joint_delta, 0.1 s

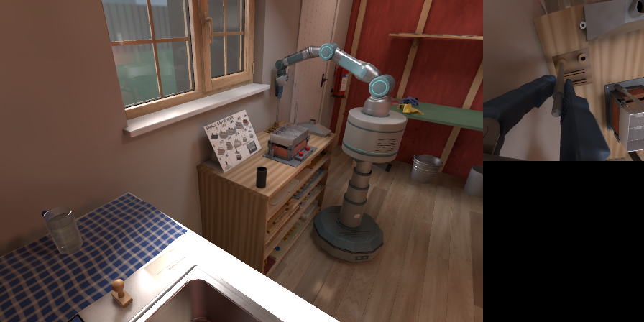R joints -45 60 54 0 66 -63, 546 522 272, 0 0 -100, -95 -32 0, 15. Torso joints 342. Base. Camera -1513 1006 822, 87 -8 -48, -8 -100 1

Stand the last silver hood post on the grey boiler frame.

R500486498500515500485 B500500500
